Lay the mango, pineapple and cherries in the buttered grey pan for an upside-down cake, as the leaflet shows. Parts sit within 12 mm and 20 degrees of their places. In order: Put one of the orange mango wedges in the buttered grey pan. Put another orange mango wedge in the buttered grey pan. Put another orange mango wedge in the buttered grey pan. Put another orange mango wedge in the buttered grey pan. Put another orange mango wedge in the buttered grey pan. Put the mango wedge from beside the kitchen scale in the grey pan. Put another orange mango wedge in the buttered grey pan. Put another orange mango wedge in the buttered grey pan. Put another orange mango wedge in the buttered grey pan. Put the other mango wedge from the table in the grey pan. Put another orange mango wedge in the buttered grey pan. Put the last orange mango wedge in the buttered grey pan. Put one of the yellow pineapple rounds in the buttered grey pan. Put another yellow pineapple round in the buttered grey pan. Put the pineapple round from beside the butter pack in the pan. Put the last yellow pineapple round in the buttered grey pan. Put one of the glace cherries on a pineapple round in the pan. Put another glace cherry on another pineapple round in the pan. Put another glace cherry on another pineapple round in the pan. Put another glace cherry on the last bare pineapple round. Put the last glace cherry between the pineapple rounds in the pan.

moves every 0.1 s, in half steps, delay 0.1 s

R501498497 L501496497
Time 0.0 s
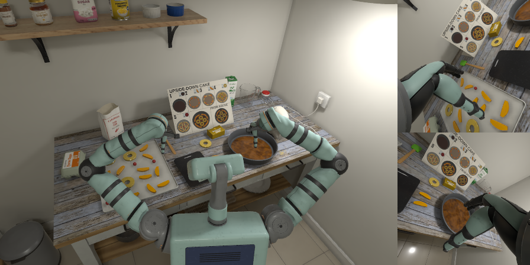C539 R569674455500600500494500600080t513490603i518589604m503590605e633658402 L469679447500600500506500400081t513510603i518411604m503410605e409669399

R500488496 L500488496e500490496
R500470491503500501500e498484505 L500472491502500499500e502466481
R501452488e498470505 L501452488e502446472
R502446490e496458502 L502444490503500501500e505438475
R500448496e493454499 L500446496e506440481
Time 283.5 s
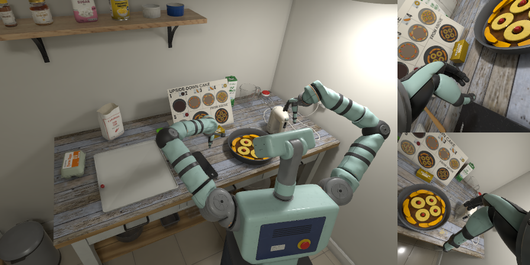C539 R607658479500600500483500599080t513490603i518589604m503590605e672642433 L517719493499599488489487401027t513480604i520441605m506441605e465651417

B493565526
B493567527
B493568528
B493569528
B493569528
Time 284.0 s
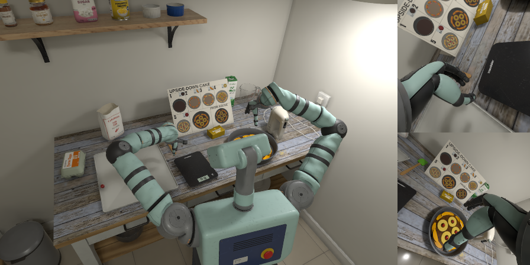C539 R558658471500600500473500596080t513490603i518589604m503590605e627642432 L467719475500599487500487401027t513480604i520441605m506441605e424651394

B493567527
B493564526
B494560524
B495555522
B495550521
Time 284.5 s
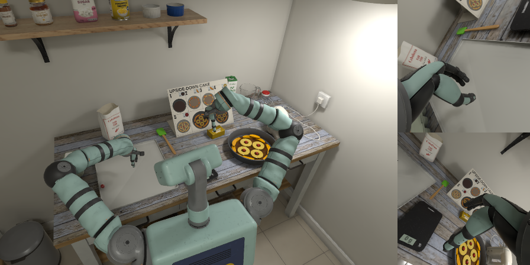C539 R512658458501600500464500593080t513490603i518589604m503590605e586642426 L421719453502599488509488401027t513480604i520441605m506441605e387651369

B496544518
B497537515
B497530512
B498523509
B499514506
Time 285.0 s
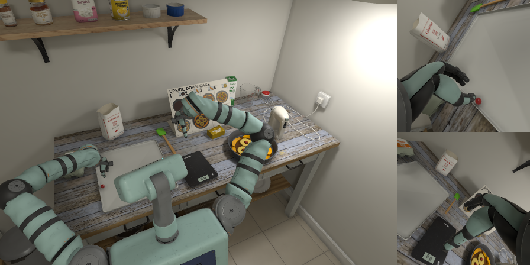C539 R485658448501600500458500591080t513490603i518589604m503590605e564643421 L395719437503599488515488402027t513480604i520441605m506441605e368651354

B499506502
hold
hold
hold
hold
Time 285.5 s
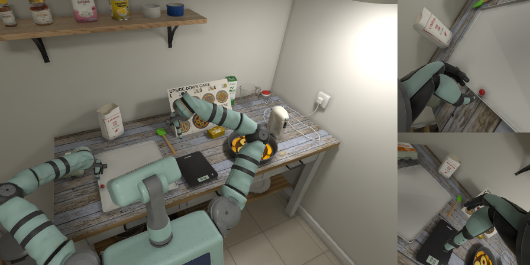C539 R483658447500600500457500590080t513490603i518589604m503590605e562642421 L393719436502599488516487402027t513480604i520441605m506441605e367651352

hold
L496516497
L496536497
L497546499
L497552499
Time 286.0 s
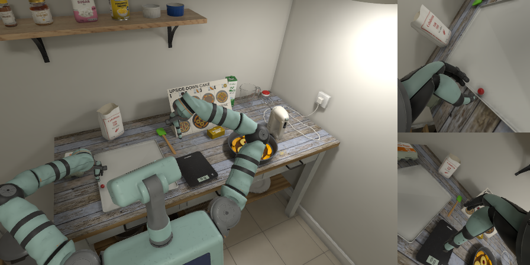C539 R483658447500600500457500590080t513490603i518589604m503590605e562642421 L392725436502599488516487402027t513480604i520441605m506441605e366654354

L497548499
L499540498
L500532496
L502524495
L501516497
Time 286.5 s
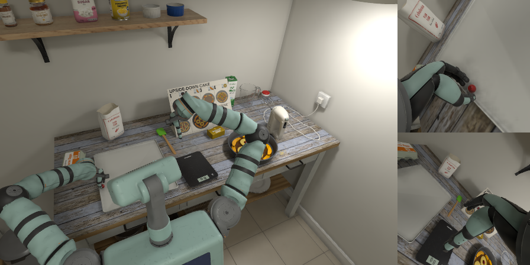C539 R483658447500600500457500590080t513490603i518589604m503590605e562642421 L392737436502599488516487402027t513480604i520441605m506441605e365660357

L501508497
L501502497
hold
Li501500500
Lt500498501i501503500m500502501
Lt500496501i500505500m500504501
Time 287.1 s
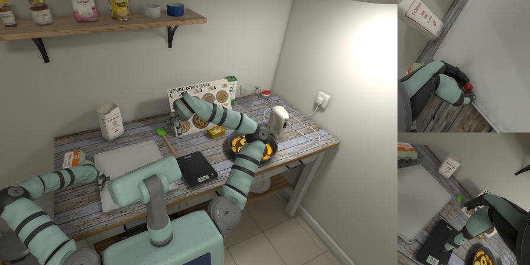C539 R483658447500600500457500590080t513490603i518589604m503590605e562642421 L392739436502599488516488402026t513480604i520442605m506441605e365660357

Lt500496500i500505500m500504500
Lt500499500i500501500m500501500
Lt500497499i500501499m500502499
Li500501500
hold
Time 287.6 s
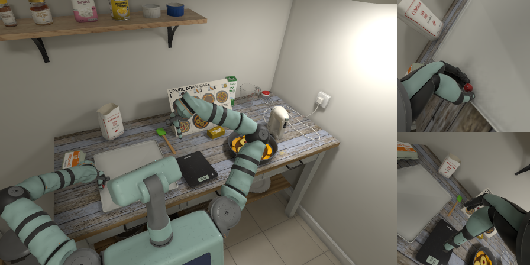C539 R483658447500600500457500590080t513490603i518589604m503590605e562642421 L392739436502599488516488402018t513476604i520446605m506445605e365660357

Lt500498500
hold
hold
Li500501500m500501500
L499494498
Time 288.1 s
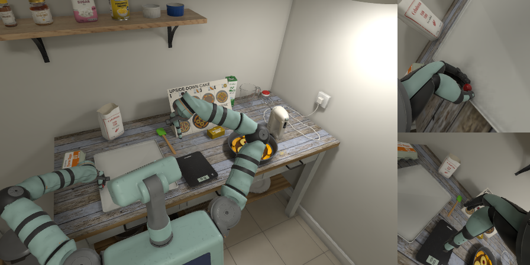C539 R483658447500600500457500590080t513490603i518589604m503590605e562642421 L392739436502599488516488402016t513475604i520447605m506446605e365660357

L499490498
L502476499t500498500m500501500
L501460497
L501444497i500501500e505472488
L504432498i500502500m500502500
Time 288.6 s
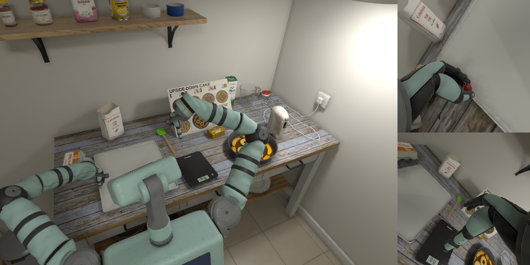C539 R483658447500600500457500590080t513490603i518589604m503590605e562642421 L392731436503599488516488402015t513474605i520447606m506446605e366656355

L501430497
L501440497
L502464499
L499486498
hold
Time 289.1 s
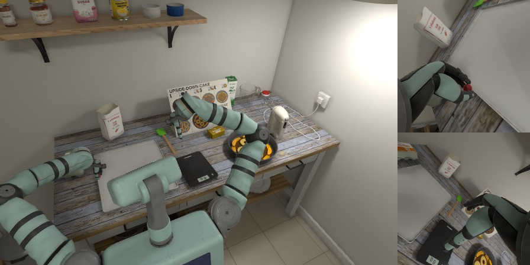C539 R483658447500600500457500590080t513490603i518589604m503590605e562642421 L392719436502599488516487402015t513475605i520448606m506447605e367652352

Li500500499
Lt500499500
Lm500501500 B500496498
B501489496
B502480493
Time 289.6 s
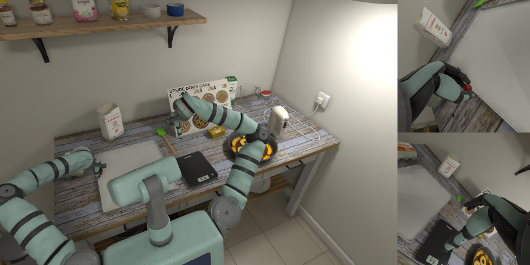C539 R485658447501600500458500591080t513490603i518589604m503590605e565642421 L393719437503599488515488402015t513475605i520448605m506447605e369652354

B502472489
L511496504 B502464486
B503458483
B504452481
B504445479
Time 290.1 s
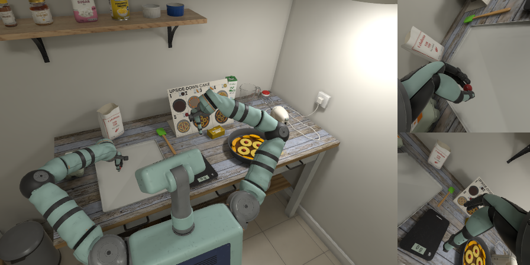C539 R511658458500600500463500593080t513490603i518589604m503590605e589642427 L419719453502599488510488401015t513475605i520448605m506447606e389651371

B503441477
B504437475
B504434474
B504432474
B504431473
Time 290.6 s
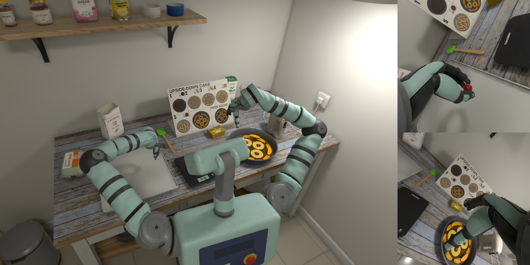C539 R556658471500600500472500596080t513490603i518589604m503590605e630642433 L464719475500599487500487401015t513475605i520448605m506447606e426651396

B504431473
B504432474
B504434474
B504438475
B504442477
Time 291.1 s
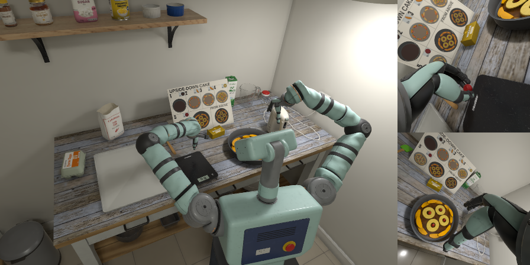C539 R600658480500600500481500598080t513490603i518589604m503590605e666642435 L509719492499599487491487401015t513475605i520448605m506447606e459651415

B503446479
B503452481
B503458484
B503465487
B502473490
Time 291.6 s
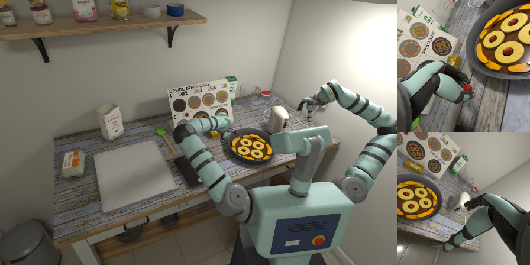C539 R638658484500600500489500599080t513490603i518589604m503590605e703642434 L548719503498599488484487402015t513475605i520448605m506447606e496652432

B501481492
B501490496
hold
hold
hold
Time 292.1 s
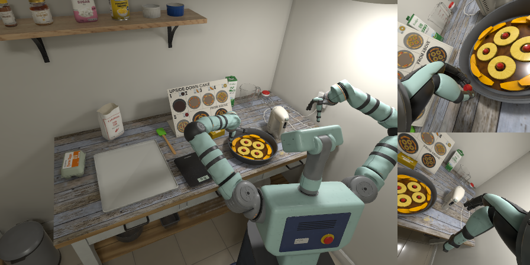C539 R644658484500600500490500600080t513490603i518589604m503590605e710642433 L554719505498599488482487402015t513475605i520448605m506447606e502652434

hold
hold
L519490502500492500500
L534484505500484500500
L556484510500476500500
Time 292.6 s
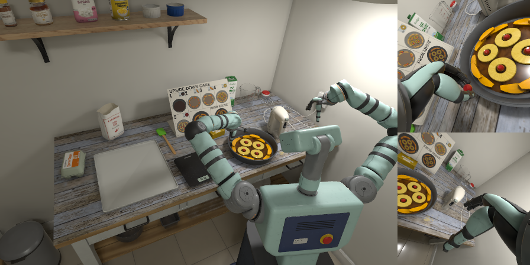C539 R644658484500600500490500600080t513490603i518589604m503590605e710642433 L557718506499599487486487402015t513475605i520448605m506447606e504651435

L579488514501470502500
L594496518501470502500
L599506520502474499500
L594526518502480499500
L580548516502486499500e591526535
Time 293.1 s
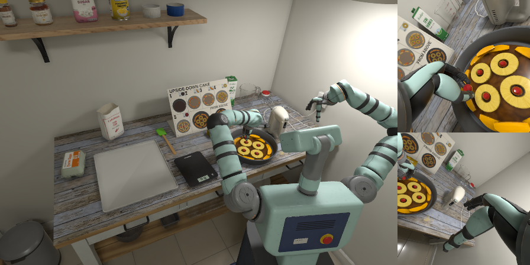C539 R644658485500600500490500600080t513490603i518589604m503590605e710642433 L583720511501599487513487402015t513475605i520448605m506447606e531648447

L551564508502492499500e568532529
L524566504502496499500e537540524
L506552499
L498538496
L499516498
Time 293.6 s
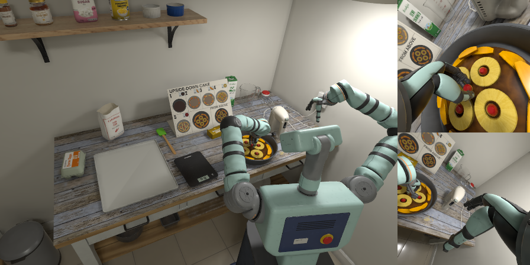C539 R644658484500600500490500600080t513490603i518589604m503590605e710642433 L590735513502599487518487402015t513475605i520448605m506447606e541655451

hold
L498496496
hold
Lt500499500
Lm500501500
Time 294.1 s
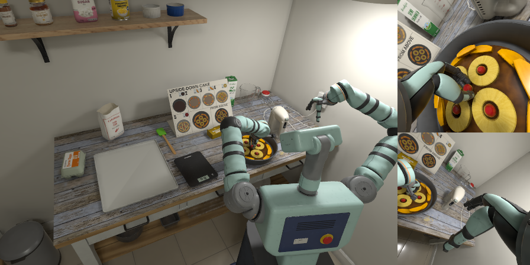C539 R644658484500600500490500600080t513490603i518589604m503590605e710642433 L590736513502599488517488402015t513475605i520448605m506447606e541656452

Lt500501500i500499500m500499500
Li500498500m500498500
Lt500502500i500497500m500497500
Lt500503500i500497500m500497500
Lt500505500i500496501m500496500
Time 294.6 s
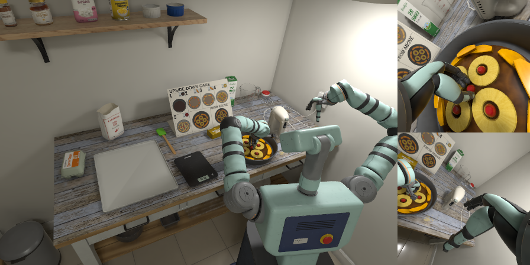C539 R644658484500600500490500600080t513490603i518589604m503590605e710642433 L590736513502599488517488402020t513477605i520445605m506444606e541656452

Lt500503500
hold
Li500499500
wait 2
L498494496
L498478496
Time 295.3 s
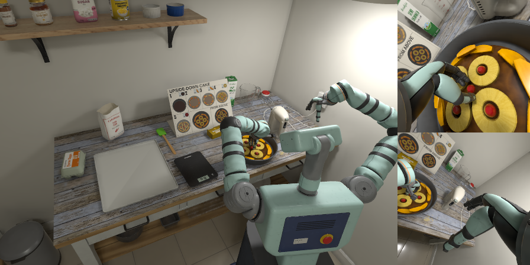C539 R644658484500600500490500600080t513490603i518589604m503590605e710642433 L590736513502599488517488402026t513480605i520442606m506441606e541656452

L498458496t500501500i500498500m500499500
L496436493t500507500i500493500m500493500
L488420486t500512500i500487500m500488500
L478416469t500516500i500485500m500485500
L465420453t500512499
